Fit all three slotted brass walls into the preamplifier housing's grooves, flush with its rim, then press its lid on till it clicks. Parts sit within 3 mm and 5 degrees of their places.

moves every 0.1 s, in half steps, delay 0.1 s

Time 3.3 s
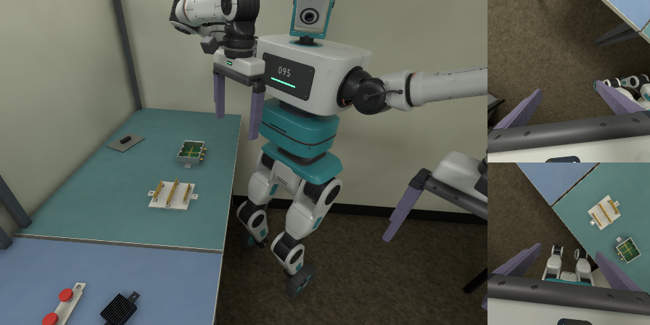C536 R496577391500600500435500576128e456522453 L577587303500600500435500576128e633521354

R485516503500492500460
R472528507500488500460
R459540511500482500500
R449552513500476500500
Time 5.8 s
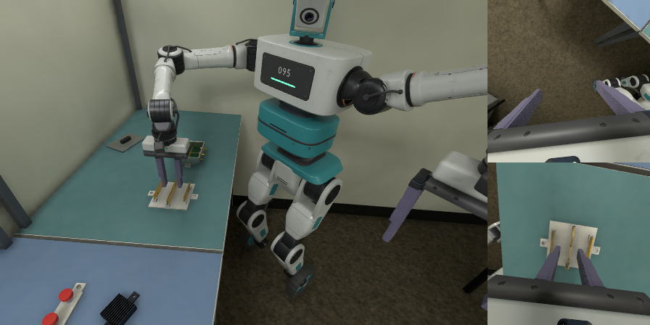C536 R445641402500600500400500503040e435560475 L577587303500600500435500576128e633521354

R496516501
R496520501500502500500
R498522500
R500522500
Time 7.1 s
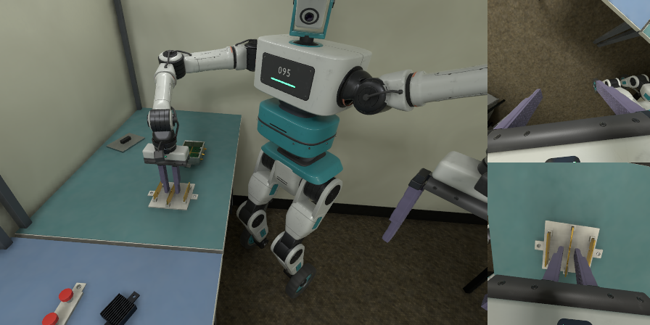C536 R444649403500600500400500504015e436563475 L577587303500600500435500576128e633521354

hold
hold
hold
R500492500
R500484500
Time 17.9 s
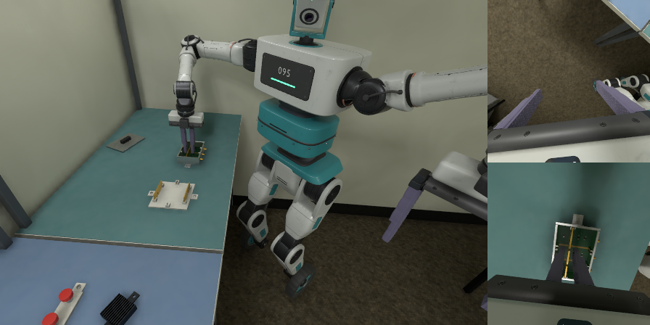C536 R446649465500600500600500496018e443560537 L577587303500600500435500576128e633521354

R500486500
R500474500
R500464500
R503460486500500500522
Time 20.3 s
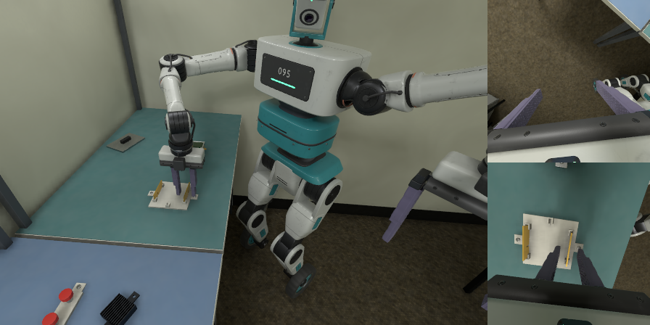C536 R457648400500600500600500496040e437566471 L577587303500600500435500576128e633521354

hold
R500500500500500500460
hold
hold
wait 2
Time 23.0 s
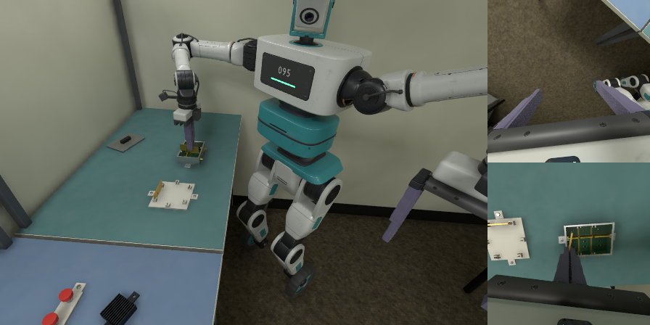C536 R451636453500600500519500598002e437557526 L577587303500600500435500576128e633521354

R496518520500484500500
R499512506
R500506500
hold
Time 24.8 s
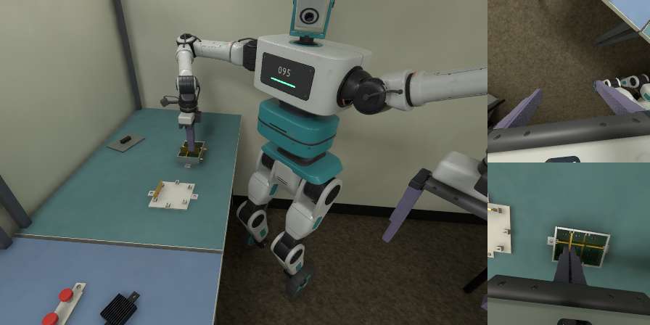C536 R451642459500600500503500600002e439558531 L577587303500600500435500576128e633521354

R500518500
R500518500
R500516500
R500512500
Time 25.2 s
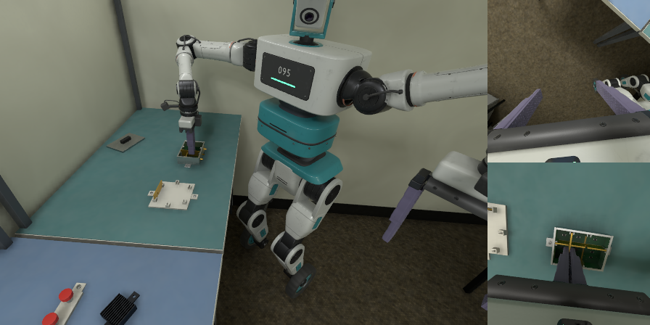C536 R450646459500600500503500600002e439559530 L577587303500600500435500576128e633521354

R500508500
R500504500
hold
hold
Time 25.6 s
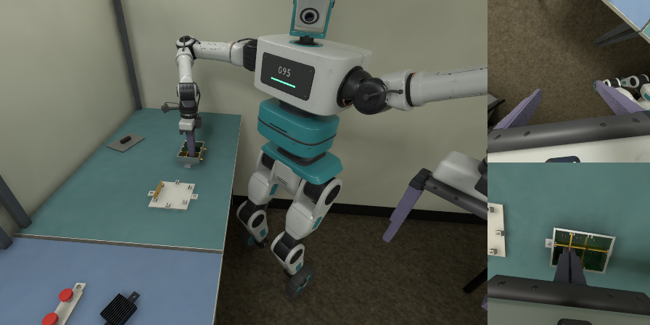C536 R450648459500600500503500600002e439560530 L577587303500600500435500576128e633521354

R500504500500500500516
hold
hold
hold
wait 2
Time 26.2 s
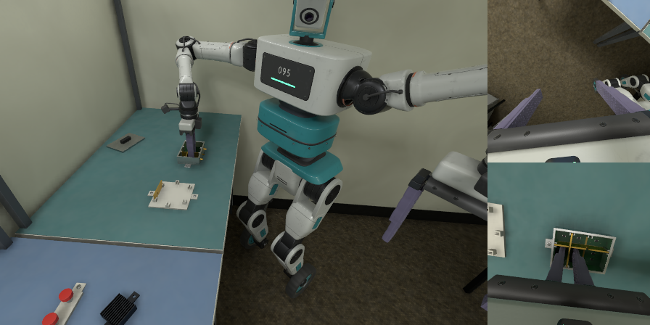C536 R450648459500600500503500600018e439560530 L577587303500600500435500576128e633521354

R500494500
R500486500
R500476500
R500466498500502500500
R496460489500510500522
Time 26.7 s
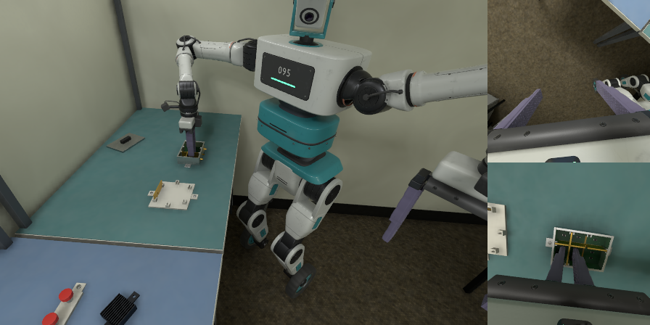C536 R451646459500600500503500600018e439559531 L577587303500600500435500576128e633521354

R491460474502524500500
R483466452500540500500
R477478430500556498500
R469490415500570500500
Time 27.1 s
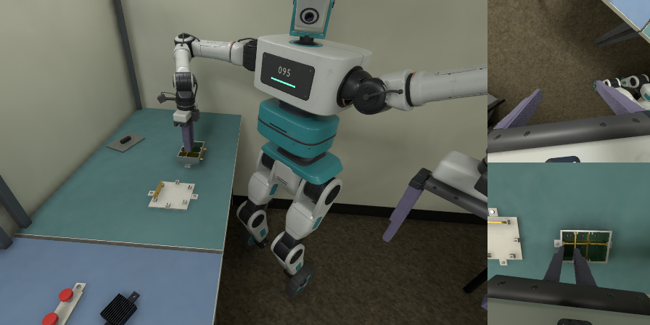C536 R448637453500600500521500598034e437557526 L577587303500600500435500576128e633521354

R465496404500580500500e477494406
R464500400500586500500
R463500395500588502500
R464506398498586502500
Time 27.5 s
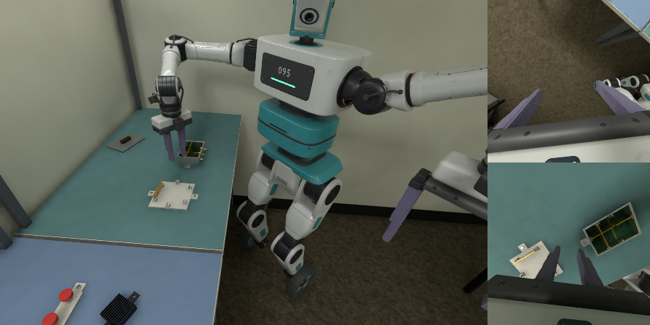C536 R441636432501600501572499569040e432557505 L577587303500600500435500576128e633521354

R467512404498582502500
R471518419500570502500
R476524434500556502500
R482530456498538502500
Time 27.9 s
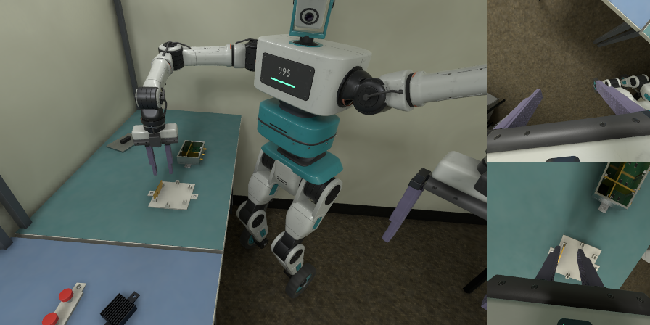C536 R434638411501600501599499516040e433559485 L577587303500600500435500576128e633521354

R490532478498520502500
R495532493498508502500
R498530498
R500524500
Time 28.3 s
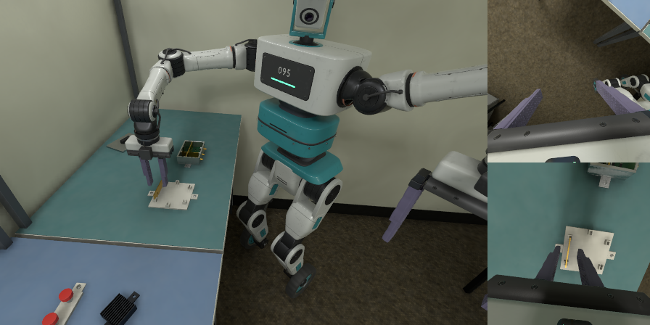C536 R432644405501600500600499496040e434563479 L577587303500600500435500576128e633521354

R500516500
R500510500
hold
hold
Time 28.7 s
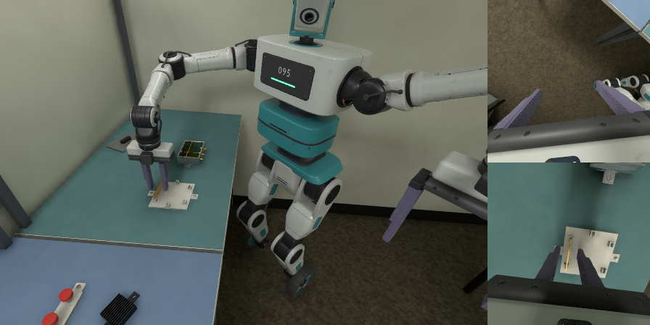C536 R432648405500600500600500496040e435565478 L577587303500600500435500576128e633521354

hold
R500500500500500500460
hold
hold
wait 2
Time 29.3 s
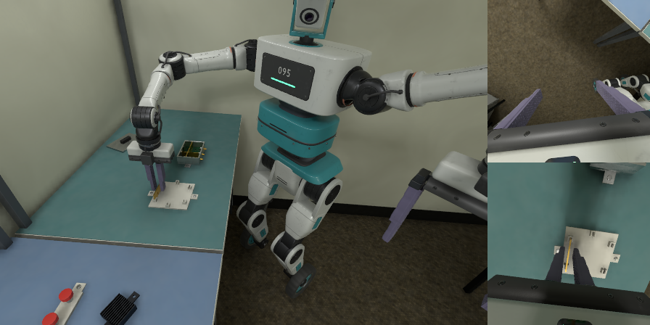C536 R432648405500600500600500496009e435565478 L577587303500600500435500576128e633521354

R500500500
hold
hold
R500492500
R500482500
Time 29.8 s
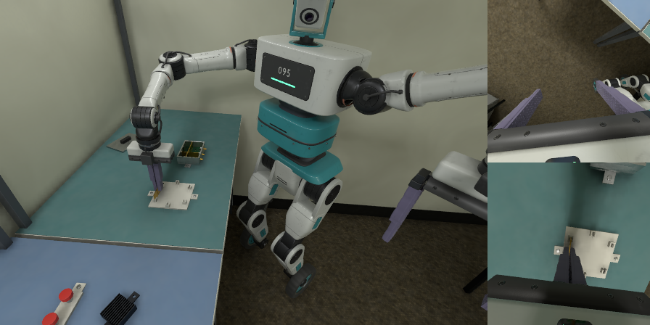C536 R432648405500600500600500496002e435565478 L577587303500600500435500576128e633521354

R500472500
R500464502
R499458504502504500500
R504456511500508500500
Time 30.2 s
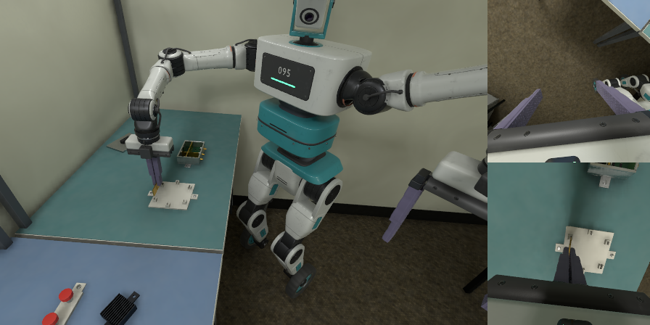C536 R432642405500600500600500496002e434562479 L577587303500600500435500576128e633521354

R512460535500524500500
R517468560500542500500e487474559
R524480586500560500500
R531492606502576498500
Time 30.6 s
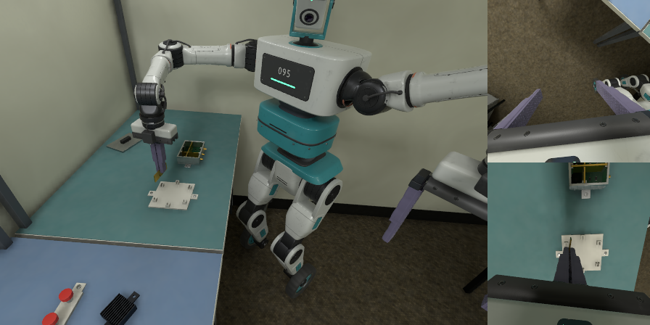C536 R434634415499600499596501472002e432557487 L577587303500600500435500576128e633521354

R536498619502586498500
R539500627502590498500
R539502629500592498500
R537506625500590498500
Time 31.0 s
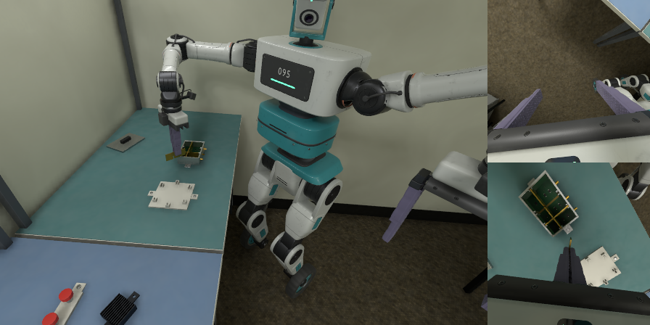C536 R443633441500600499559500420002e433556512 L577587303500600500435500576128e633521354

R534514610502580498500
R529520595504568499500
R521522571502550498500
R514522545502532500500
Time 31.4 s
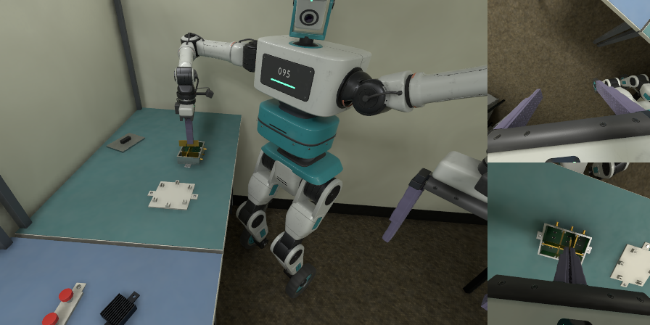C536 R450636464500600500507500400002e442558536 L577587303500600500435500576128e633522354

R506518522502516500500
R501512506
R500506500
hold
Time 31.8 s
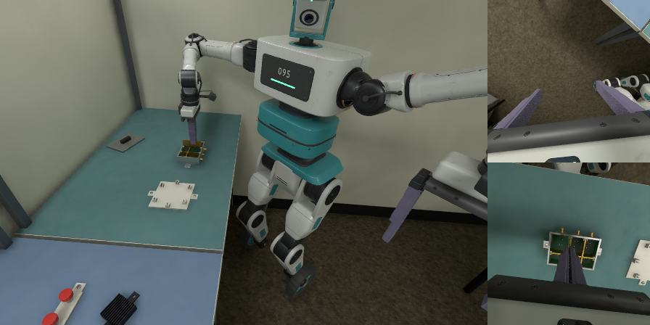C536 R451640468500600500496500400002e445559542 L577587303500600500435500576128e633521354

hold
R498502500
hold
R498504500
R500506500e498494500
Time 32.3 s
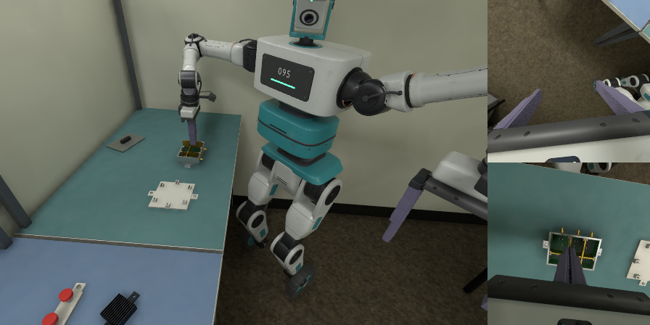C536 R451640468500600500496500400002e445559542 L577587303500600500435500576128e633521354

R500508500
R500506500
R500504500
R500502500
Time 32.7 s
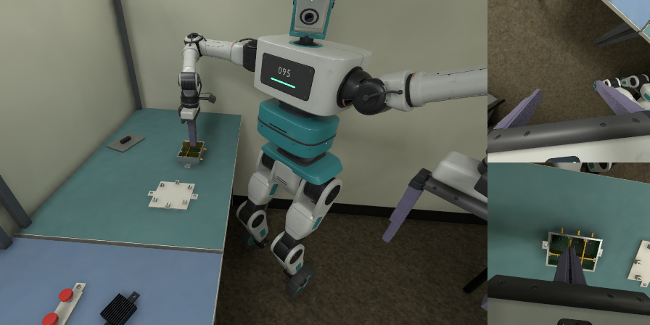C536 R451642468500600500496500400002e445559541 L577587303500600500435500576128e633521354

hold
hold
R500504500
R500510500
R500516500
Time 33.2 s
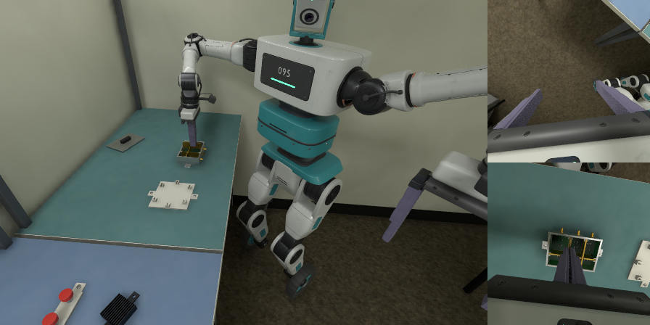C536 R450642468500600500496500400002e445559541 L577587303500600500435500576128e633521354

R500518500
R500518500
R500516500
R500512500
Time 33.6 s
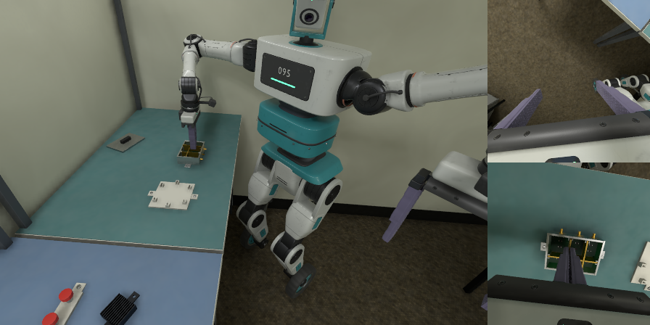C536 R451646468500600500496500400002e444560540 L577587303500600500435500576128e633521354

R500510500
hold
hold
hold
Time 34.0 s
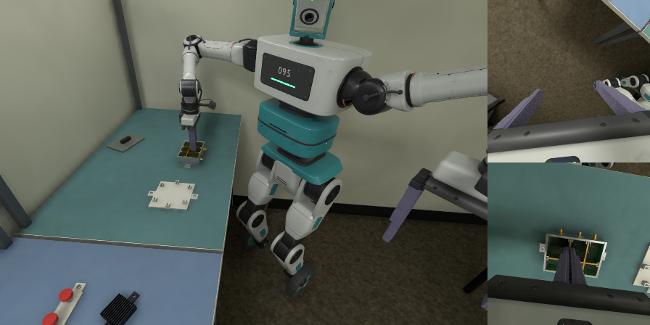C536 R450648468500600500496500400002e444560540 L577587303500600500435500576128e633521354

R500502500500500500516
hold
hold
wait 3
R500496500
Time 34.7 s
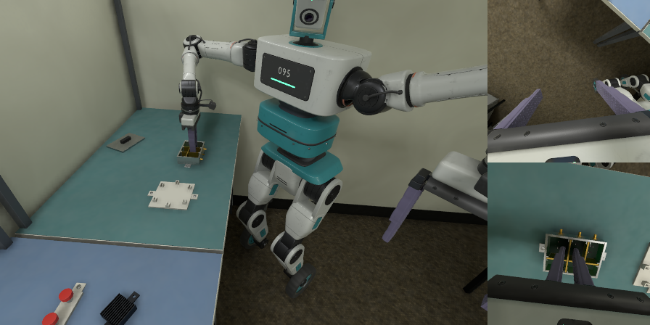C536 R450648468500600500496500400018e444560540 L577587303500600500435500576128e633521354

R500488500
R500476500
R500464500500498500500
R489458502500494500537
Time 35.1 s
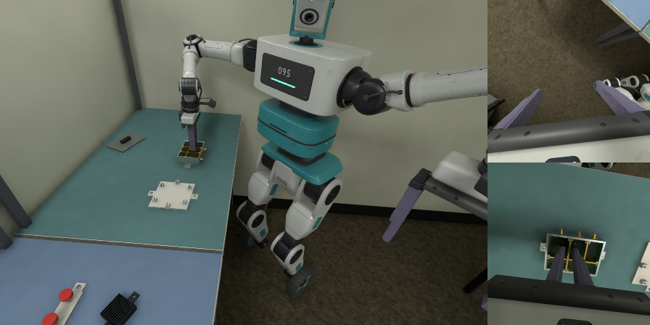C536 R451646468500600500496500400018e444560541 L577587303500600500435500576128e633521354

R473460505500488500500
R449468509500478500500
R428480515500468500500
R409488517500462500500
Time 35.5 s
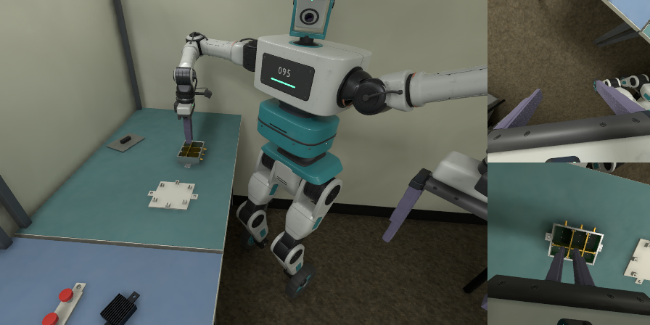C536 R445637469500600500506500400030e446558543 L577587303500600500435500576128e633521354

R395496519500454500500
R382500520500448500500
R375502523500444500500
R373500525500442502500e479494474
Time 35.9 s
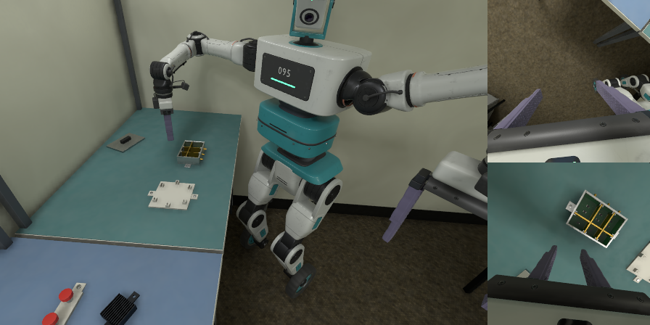C536 R422636473501600500539500408055e446557544 L577587303500600500435500576128e633521354

R373500525500442502500
R375502523502446502500
R384506521502448502500
R395508519499452504500
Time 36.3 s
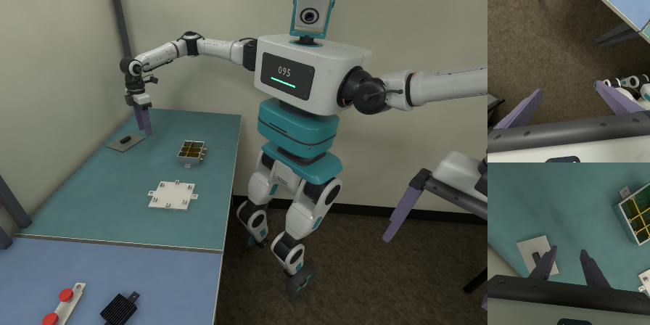C536 R394636479501600500573499432055e441557536 L577587303500600500435500576128e633521354

R409516517500460502500
R430520513502470502500
R452522505501478504500
R473520503501486504500
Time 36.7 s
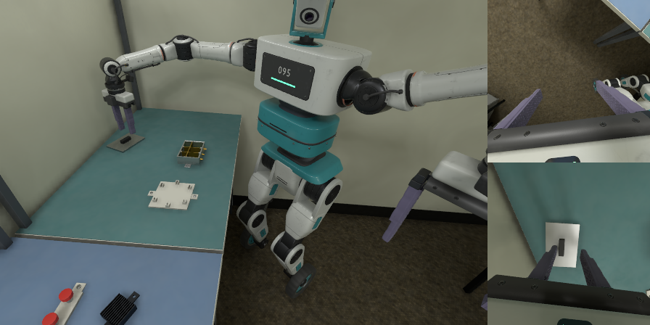C536 R375638483501600500590499457055e436559523 L577587303500600500435500576128e633521354

R489514502
R498508502
R500504500500500500500
hold
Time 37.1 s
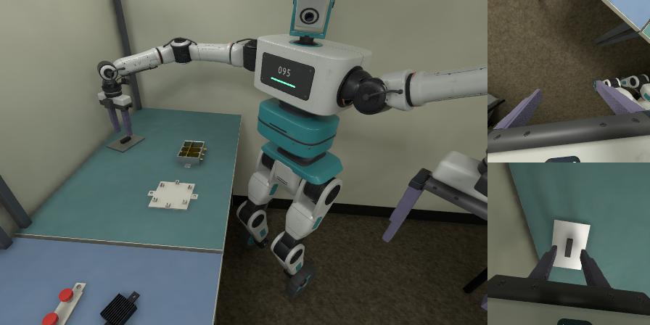C536 R371642483500600500593500463055e435561520 L577587303500600500435500576128e633521354

hold
hold
R500506500
R500514500
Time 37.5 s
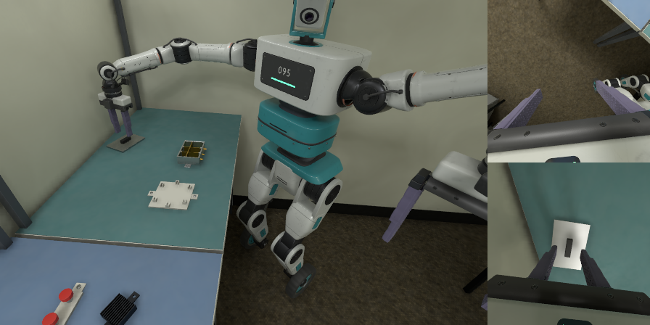C536 R371642483500600500593500463055e435561520 L577587303500600500435500576128e633521354

R500522500
R498526500
R498528500
R500528500
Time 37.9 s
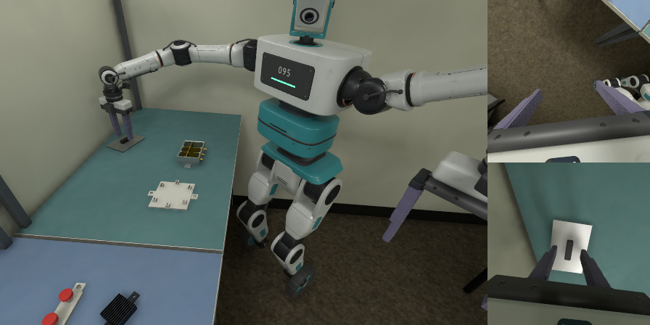C536 R371647483500600500593500463055e435562519 L577587303500600500435500576128e633521354

R500524500
R500516500
hold
R500502500
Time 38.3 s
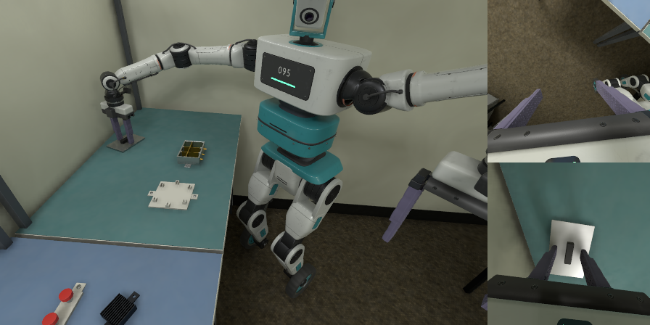C536 R371651483500600500593500462055e435565518 L577587303500600500435500576128e633521354

R500500500500500500460
R500500500500500500460
R500500500500500500460
hold
R500500500500500500466
hold
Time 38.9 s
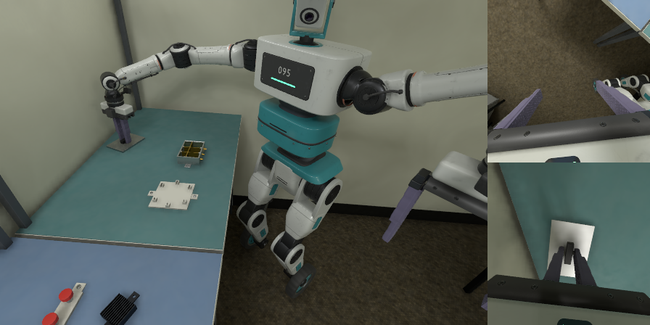C536 R371651483500600500593500462016e435565518 L577587303500600500435500576128e633521354

hold
hold
hold
hold
R500490500
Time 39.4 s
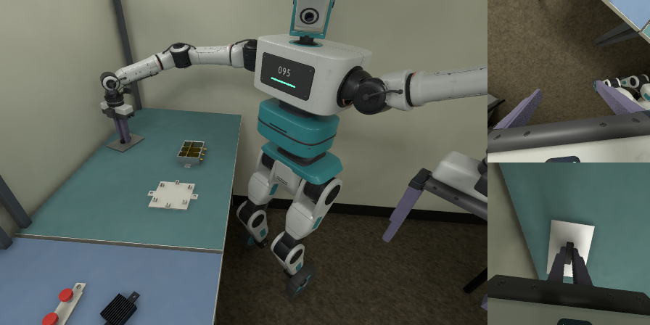C536 R371651483500600500593500462015e435565518 L577587303500600500435500576128e633521354

R502478500
R504464501
R509454498
R526450493500498500500
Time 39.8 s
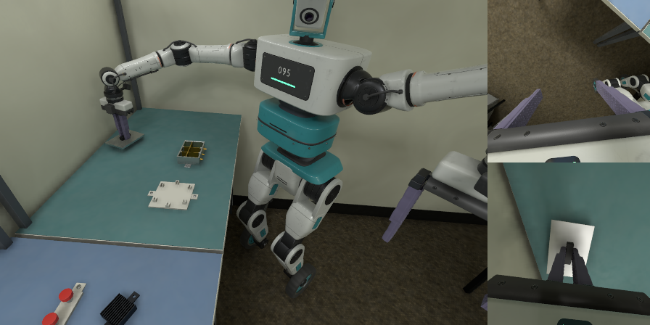C536 R372646483500600500593500462015e435563519 L577587303500600500435500576128e633521354

R545452490500494500500
R566462486500490498500e519476550
R583474481500490498500e521480551
R600486476500488498500
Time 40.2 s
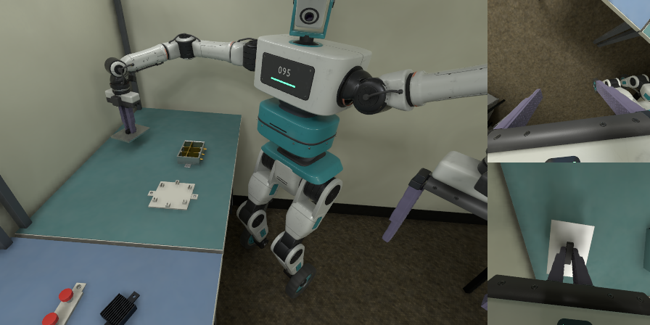C536 R383637480499600500595501468015e438558528 L577587303500600500435500576128e633521354

R611496474498486498500
R617500473498484498500
R623502473500484498500
R624502471500484498500
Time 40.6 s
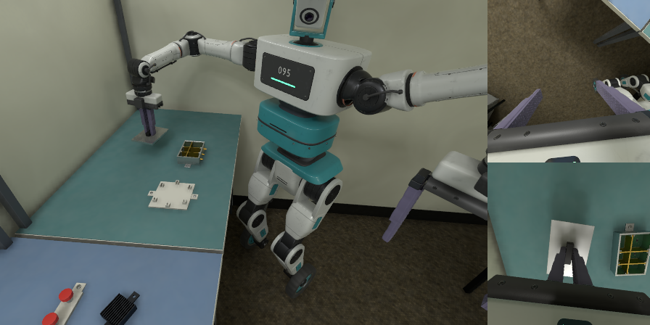C536 R407635475499600500598501478015e443557539 L577587303500600500435500576128e633521354

R621502472501484496500
R613502473501486496500
R604506475498488498500
R592512479498488498500
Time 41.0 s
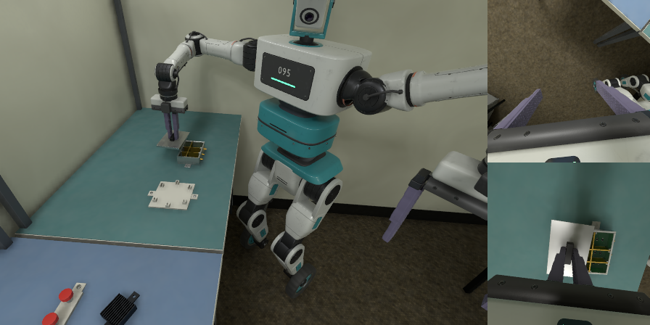C536 R433636469499600500599501489015e445557542 L577587303500600500435500576128e633521354

R574516484500490498500
R553518488500494498500
R534518490500496498500e490498488
R517514495
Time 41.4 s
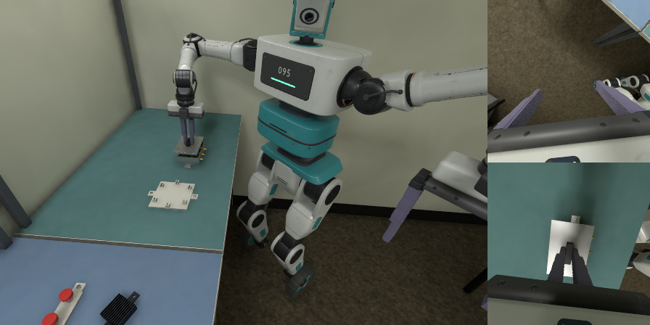C536 R448639466500600500600500495015e444559540 L577587303500600500435500576128e633521354

R504508499
R500506500
hold
hold
